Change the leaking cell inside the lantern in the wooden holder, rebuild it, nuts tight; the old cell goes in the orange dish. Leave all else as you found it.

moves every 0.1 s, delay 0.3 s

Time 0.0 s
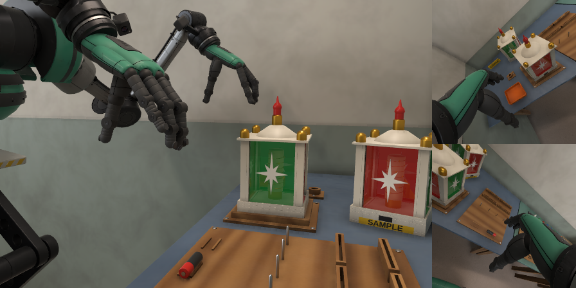C507 R474512364501600500593499463096t515488623i521606624m504606625r487607622l472604602e417473294 L507501463499600500407499537096t515512623i521394624m504394625r487393622l472396602e430506506

hold
R500498500 L500498500
R499494500e498491500 L499493500e500496499
R499488500e496482501 L499487500e500490498
R499481500e494474501 L499481500500500499500e498484499
R499478500e494472502 L499479500e498479500
R500474500500500499500e494470502 L499475501e499475501
R500472500e494469502 L500471500e501473501
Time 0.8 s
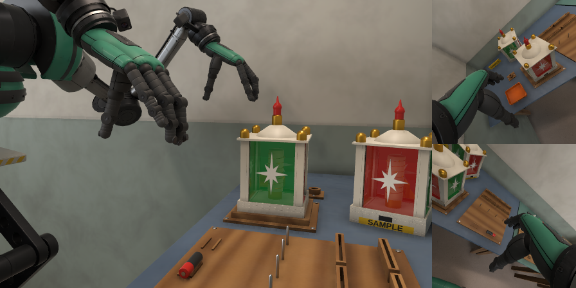C507 R474510364501600500593499463096t515488623i521606624m504606625r487607622l472604602e417470294 L507498463499600500407499537096t515512623i521394624m504394625r487393622l472396602e431504505

R500475500e494472502 L500475500e500475500
R500478500e495474502 L500477500e498477500
R500479500e495475502 L500479500e497477500
R499478500e495474502 L500478500e498476500
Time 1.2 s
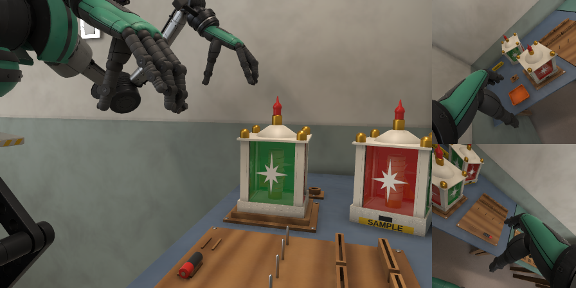C507 R474499364502600500593498463096t515488623i521606624m504606625r487607622l472604602e414458295 L507488463500600500407500537096t515512623i521394624m504394625r487393622l472396602e431494506

R500477500e495473502 L500477500e498476500
R500478500e496473502 L500477500e498476500
R500477500e496474502 L500477500e498476500
R500477500e496474502 L500477500e498476500
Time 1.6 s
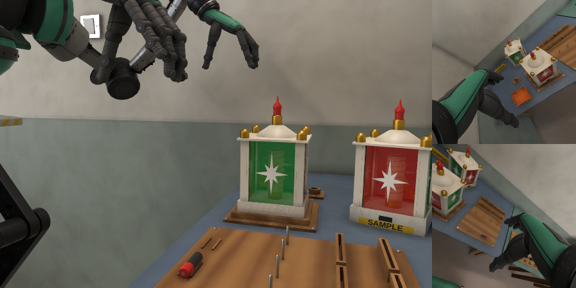C507 R474490364502600500593499463096t515488623i521606624m504606625r487607622l472604602e412447296 L507479463500600500407500537096t515512623i521394624m504394625r487393622l472396602e430484506

R500477500e497474502 L500477500e499475500
R500478500e497474502 L500478499e499476500
R500479500e497475502 L500478499e499477500
R500479500e498476501 L500478500e499477500
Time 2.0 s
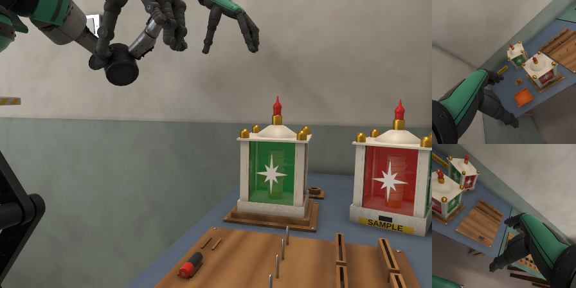C507 R474480364502600500593499463096t515488623i521606624m504606625r487607622l472604602e410436297 L507469463500600500407500537096t515512623i521394624m504394625r487393622l472396602e429474506

R500479500500500501500e498477501 L500479500e499478500
R500479499e498478501 L500480500e499479499
R500478500e498476501 L500479500e500478499
R500479500e498476501 L500479500e500478499
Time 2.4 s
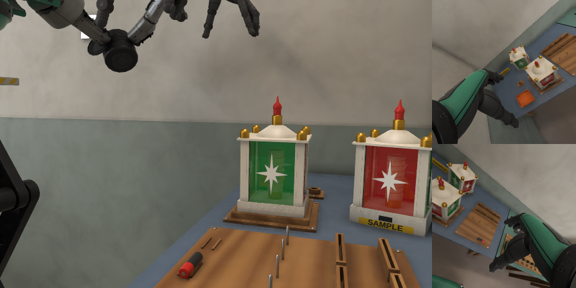C507 R474471364502600500593499463096t515488623i521606624m504606625r487607622l472604602e409426298 L507460463500600500407500537096t515512623i521394624m504394625r487393622l472396602e429465506

R500481500e499477501 L500480500e500479499
R500482500e499479500 L500482500e499481499
R500485500e499481500 L500486500e498483498
R500491500e499486500 L500491500500500501500e498489498
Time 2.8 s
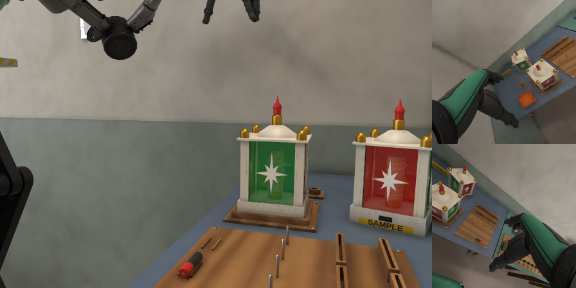C507 R474463364501600500593499463096t515488623i521606624m504606625r487607622l472604602e408416298 L507452463500600500407500537096t515512623i521394624m504394625r487393622l472396602e429456506

R500496500
hold
hold
hold
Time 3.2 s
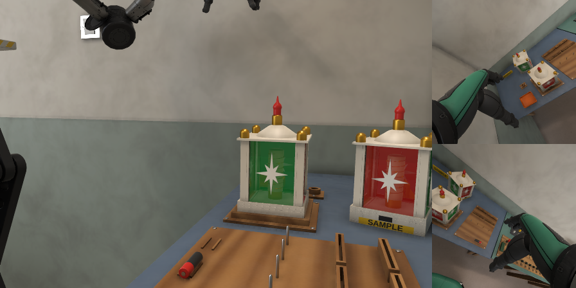C507 R474457364501600500593499463096t515488623i521606624m504606625r487607622l472604602e408408298 L507445463499600500407499537096t515512623i521394624m504394625r487393622l472396602e428449505

hold
hold
Lr500502500
Li501500500m501500500r500520501l501508504
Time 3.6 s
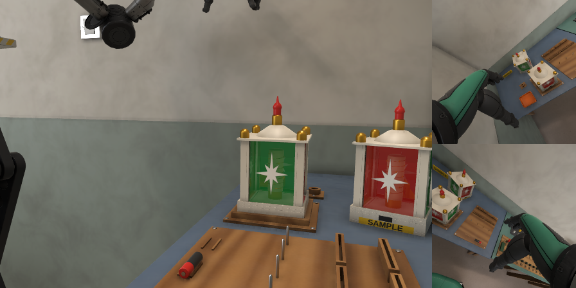C507 R474457364501600500593499463096t515488623i521606624m504606625r487607622l472604602e408408298 L507446463499600500407499537096t515512623i521394624m504394625r487393622l472396602e428449505

Li502500500r501552487l503537506
Li502500500m502500500r502562457l507561486
Lr502541447l506553460
Lr502514461l505526456
Lr501501487l501504474
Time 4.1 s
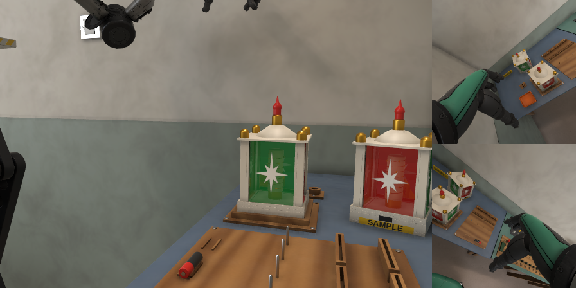C507 R474457364501600500593499463096t515488623i521606624m504606625r487607622l472604602e408408298 L507446463499600500407499537096t515512623i522395624m505394625r488433616l474421609e428449505

Lr500500498l500500492
Lr500500498l500500498
L498505496500503500500l500500498
L493519486502511502500r500500498e496511495
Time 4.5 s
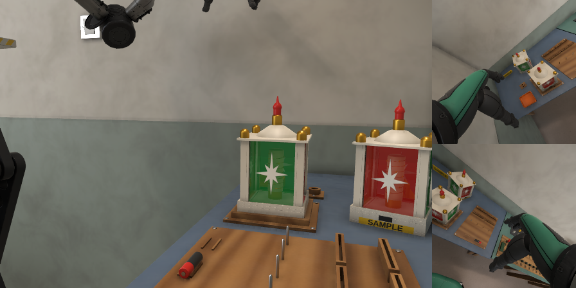C507 R474457364501600500593499463096t515488623i521606624m504606625r487607622l472604602e408408298 L507446463499600500407499537096t515512623i523394624m506394625r490460569l479461564e428449505

L486538473503522503500l500500498e493521489
L477553461503532504500r500500499l500500498e487530484
L469559453501538502500e482536479
L463556450499540501500e479535477
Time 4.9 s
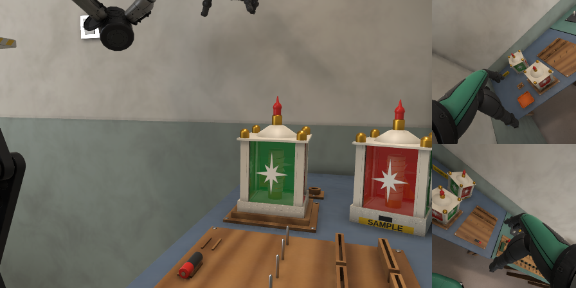C507 R474457364501600500593499463096t515488623i521606624m504606625r487607622l472604602e408408298 L505451460497600502411497546096t515512623i523394624m506394625r490460567l479461562e428451504

L462547452497537499500e478531478
L467534461496530497500e480524481
L477521474496520498500e485516487
L489509487497510499500
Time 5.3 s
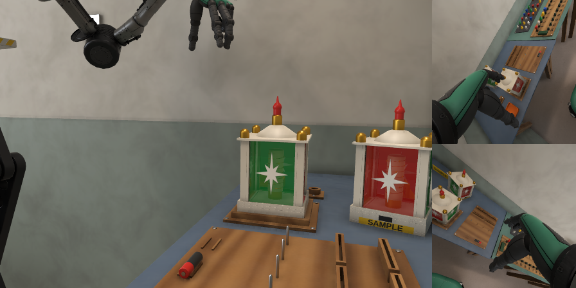C507 R474457364501600500593499463096t515488623i521606624m504606625r487607622l472604602e408408298 L492474441497600504446494584096t515512623i523394624m506394625r490460566l478461560e421464497

hold
hold
hold
hold
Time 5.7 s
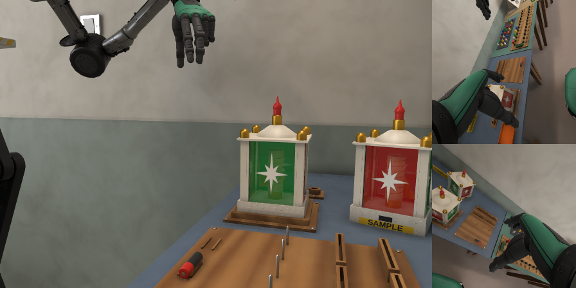C507 R474457364501600500593499463096t515488623i521606624m504606625r487607622l472604602e408408298 L484481432500600500469500595096t515512623i523394624m506394625r490460566l478461560e415471491

hold
hold
L500499500
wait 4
Ri501500500r500487501l500497502
Ri502500500m501500500r500460494l502476507
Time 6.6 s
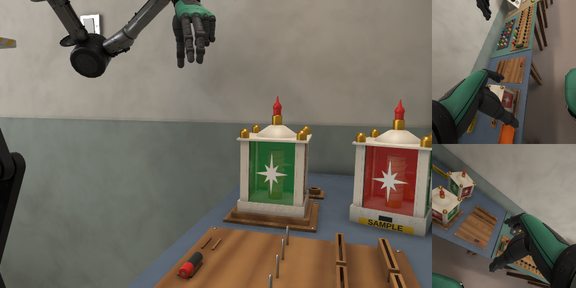C507 R474457364501600500593499463096t515488623i521606624m504606625r487607622l472604602e408408298 L484481432500600500468500595096t515512623i523394624m506394625r490460566l478461560e415471491

Ri502500500m502500500r502439468l506444494
Rm502500500r503450451l507439465
Rr502476457l504463454
Rr501495478l501491465
Rl500500488
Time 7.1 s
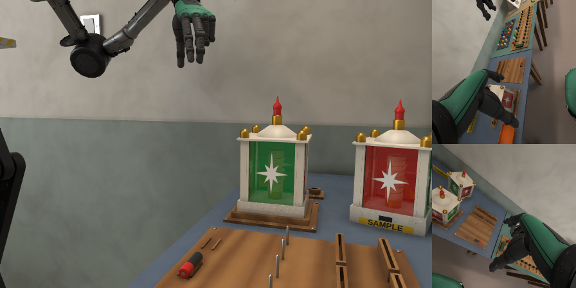C507 R474457364501600500593499463096t515488623i523605624m505606625r487564613l474575609e408408298 L484481432500600500468500595096t515512623i523394624m506394625r490460566l478461560e415471491

Rr500500495l501501495
R499500501501500500500r500501496
R498502504503500501500r500500498
R495506510508500504500r500500499
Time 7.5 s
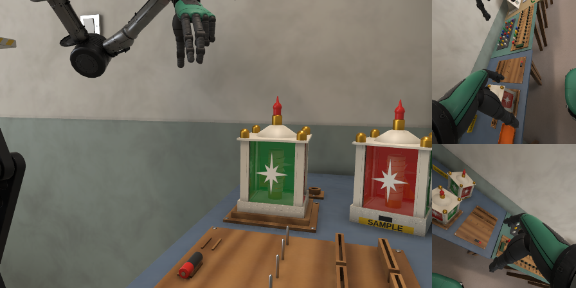C507 R474457364501600500593499463096t515488623i523606624m506606625r490540570l478538562e408408298 L484481432500600500468500595096t515512623i523394624m506394625r490460566l478461560e415471491

R492510517513501506500r500500499
R489512524518501509500
R486511531523502511500e499516499
R483509537529504514500e497518497
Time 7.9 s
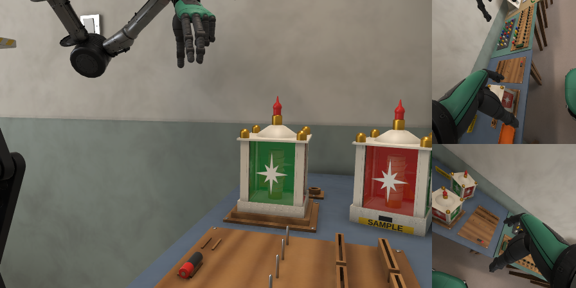C507 R473458366499600505593503463096t515488623i523606624m506606625r490540567l479539560e408409298 L484481432500600500468500595096t515512623i523394624m506394625r490460566l478461560e415471491

R481505542534506516500e495522496
R480499546539508519500e493529496
R481488547543510522500e491532496
R485477545547514525500e488534496
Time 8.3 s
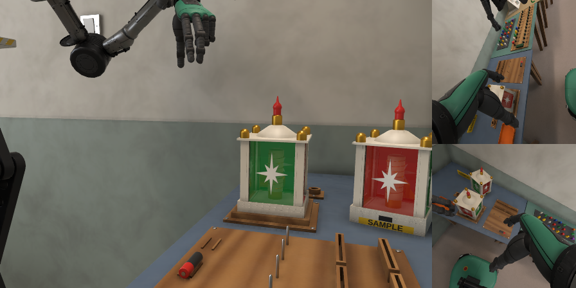C507 R467462379486592536590528465096t515488623i523606624m506606625r490540566l479539560e408416297 L484481432500600500468500595096t515512623i523394624m506394625r490460566l478461560e415471491

R491466538550517528500e486537498
R501456527552521532500e482539498
R513451513554523536500e479539498
R523451498555524538500e478537500
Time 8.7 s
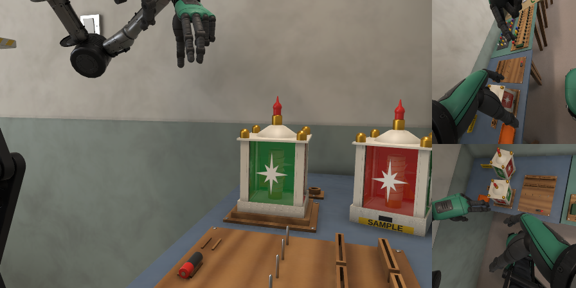C507 R460457400473550582572567483096t515488623i523606624m506606625r490540566l479539560e404428296 L484481432500600500468500595096t515512623i523394624m506394625r490460566l478461560e415471491

R530456486554524539500e477535501
R532466479552523539500e478534505
R533481476550523539500e479534509
R533500474547524541500e479535512
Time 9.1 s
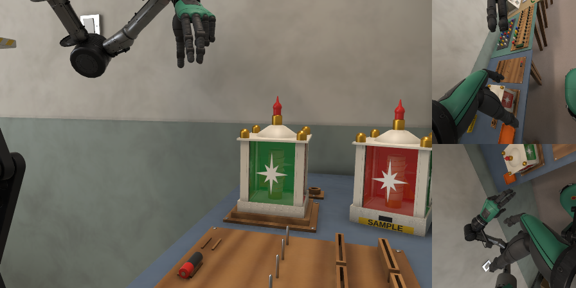C507 R465435407497471596535589528096t515488623i523606624m506606625r490540566l479539560e397443296 L484481432500600500468500595096t515512623i523394624m506394625r490460566l478461560e415471491

R534518469544524545500e478534514
R532526460542525547500
R527525450541525547500
R517526446541524545500e476523511
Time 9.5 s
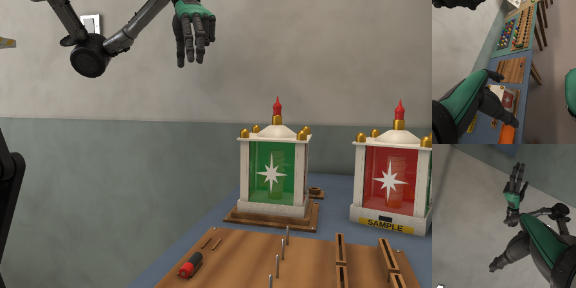C507 R480425396552430549510562578096t515488623i523606624m506606625r490540566l479539560e389455299 L484481432500600500468500595096t515512623i523394624m506394625r490460566l478461560e415471491

R506532447539522544500e476521511
R496540452537520544500e476519511
R488545455535519544500e478515508
R481547456535519543500e479511505
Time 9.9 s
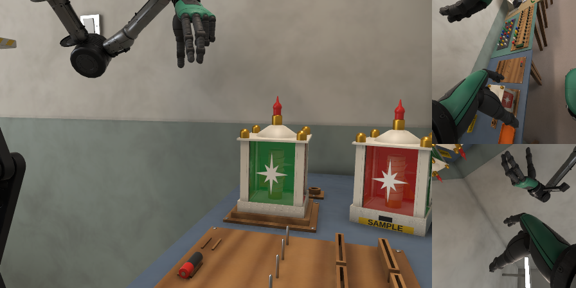C507 R492437375594467490515515598096t515488623i523606624m506606625r490540566l479539560e380466303 L484481432500600500468500595096t515512623i523394624m506394625r490460566l478461560e415471491

R474545457533519542500e480508502
R468540462531518539500e482505501
R463534470528517536500e483504500
R460528477525515534500e485503500
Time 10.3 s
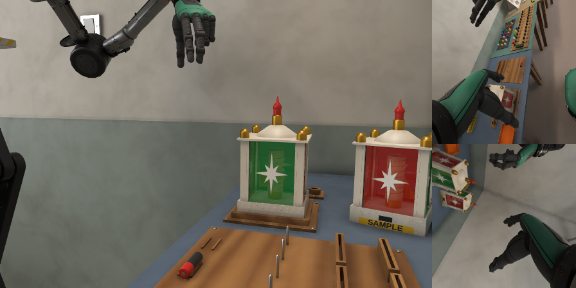C507 R488457355586537466543482589096t515488623i523606624m506606625r490540566l479539560e371471306 L484481432500600500468500595096t515512623i523394624m506394625r490460566l478461560e415471491

R459522483521513531500e487502500
R460517488518511527500e488501500
R463512491514509524500e489501499
R467508493512507520500e492500499
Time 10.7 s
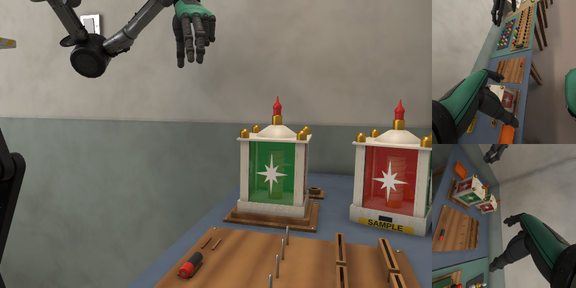C507 R472474343548584476572479566096t515488623i523606624m506606625r490540566l479539560e364473306 L484481432500600500468500595096t515512623i523394624m506394625r490460566l478461560e415471491

R472504495509506517500e493500499
R478503496507505513500e495500500
R484501497505503509500e497500500
R491501498503501506500
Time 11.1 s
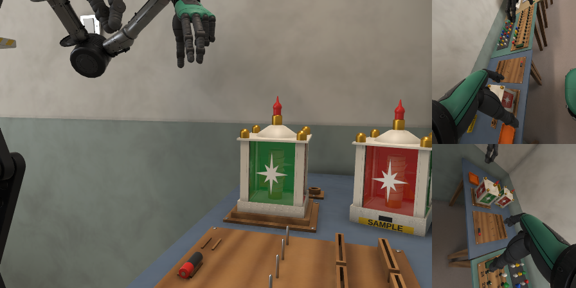C507 R455480340515599492585491553096t515488623i523606624m506606625r490540566l479539560e359474306 L484481432500600500468500595096t515512623i523394624m506394625r490460566l478461560e415471491

R496500500
hold
hold
hold
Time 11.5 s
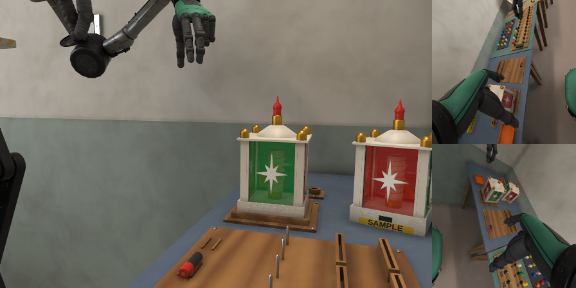C507 R447481339501600500588499548096t515488623i523606624m506606625r490540566l479539560e357474306 L484481432500600500468500595096t515512623i523394624m506394625r490460566l478461560e415471491

B502502500
B507509501
B514519503
B523531505
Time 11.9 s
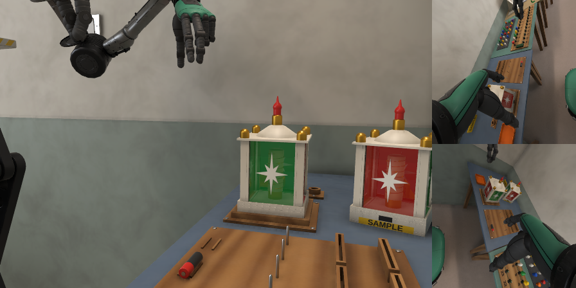C507 R447481339500600500588500548096t515488623i523606624m506606625r490540566l479539560e357474306 L484481432500600500468500595096t515512623i523394624m506394625r490460566l478461560e415471491

B530540506
L506503505 B536547506
B539551507
R501500500 B540553507
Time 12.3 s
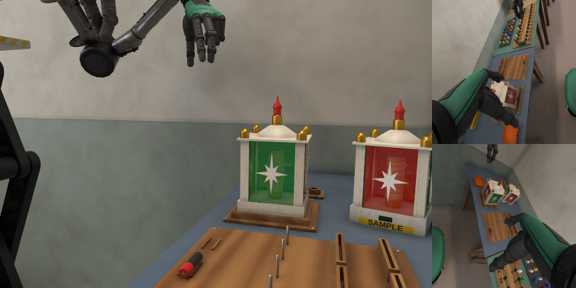C507 R456481344501600501587499549096t515488623i523606624m506606625r490540566l479539560e365474310 L491480438501600500467500594096t515512623i523394624m506394625r490460566l478461560e421471496

B539552507
B536548507
B531542506
B525534505
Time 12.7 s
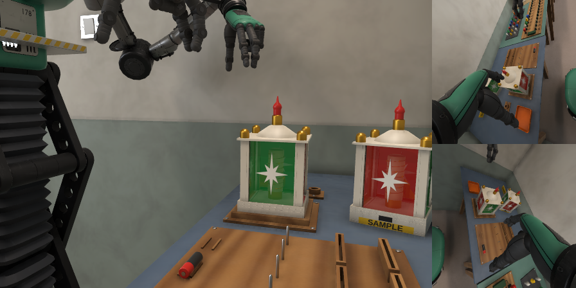C507 R481481361500600500586500551096t515488623i523606624m506606625r490540566l479539560e388474323 L515481455500600500465500594096t515512623i523394624m506394625r490460566l478461560e441471510

B518525503
B510513502
hold
hold
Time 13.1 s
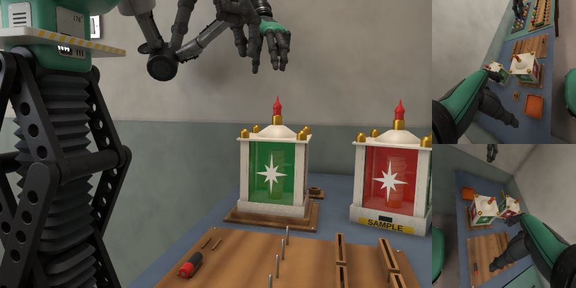C507 R499481374500600500585500552096t515488623i523606624m506606625r490540566l479539560e408474335 L531481469500600500464500593096t515512623i523394624m506394625r490460566l478461560e458471523

hold
hold
hold
hold
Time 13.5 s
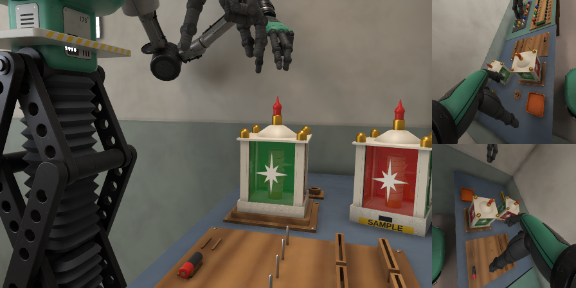C507 R500481374500600500585500552096t515488623i523606624m506606625r490540566l479539560e412474338 L532481469500600500464500593096t515512623i523394624m506394625r490460566l478461560e461471526

hold
hold
hold
hold
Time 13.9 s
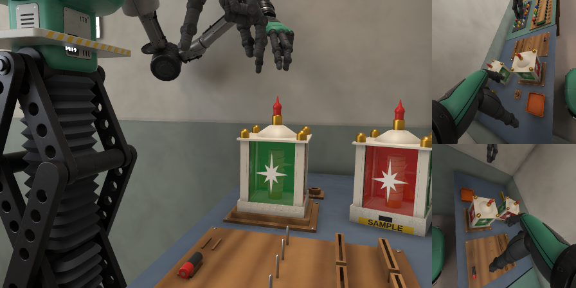C507 R501481375500600500585500552096t515488623i523606624m506606625r490540566l479539560e412474338 L533481470500600500464500593096t515512623i523394624m506394625r490460566l478461560e461471526

R503502501500502500500t500503501i500494501m500497500 L500502498500503500500t500497501i500506501m500503500
R508505503500505500500t500509501i500488501m500491500 L500506496500506500500t500491501i500512501m500509500
R513509504500510500500t500512501i501486501m500488500 L499510493500511500500t500488501i501514501m500512500
R516512504500513500500t500511500i501488500m500488500 L498512490500515500500t500489500i501512500m500512500
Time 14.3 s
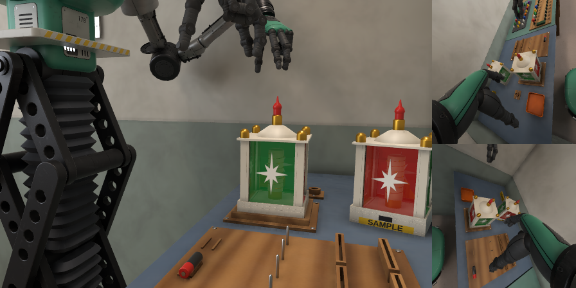C507 R500481375500600500585500552096t515488623i523605624m506606625r490540566l479539560e412474338 L532481469500600500464500593096t515512623i523395624m506394625r490460566l478461560e461471526

R517513504500515500500t500511500i500489500m500488500 L498513489500517500500t500489500i500511500m500512500
R518514504500515500500t500513500i500489500m500488500 L498514488500518500500t500487500i500511500m500512500
R518513505500515500500t500514500i500488500m500488500 L498514488500518500500t500486500i500512500m500512500
R518514505500515500500t500512500i500488500m500488500 L498514488500518500500t500488500i500512500m500512500
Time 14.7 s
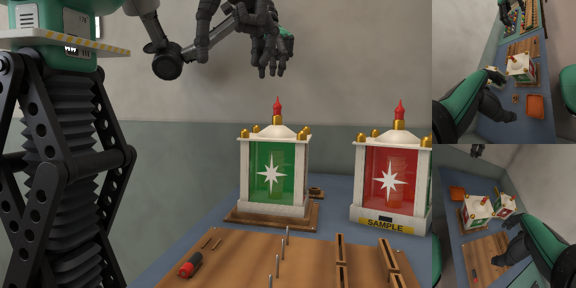C507 R506485376500600500592500539074t515501624i524588626m506593625r490540566l479539560e413475340 L532485466500600500480500598074t515499624i524411626m506408625r490460566l478461560e463471525

R518513505499515500500t500510500i500488500m500488500 L498514489500517500500t500490500i500512500m500512500
R518513505499515500500t500509500i500494500m500488500 L497514489500517500500t500491500i500506500m500512500
R519513505500515499500t500508500i500496500m500495500 L497513488500517500500t500492500i500504500m500505500
R519515506500514499500t500503500i500498500m500496500 L497513487500518500500t500497500i500502500m500504500
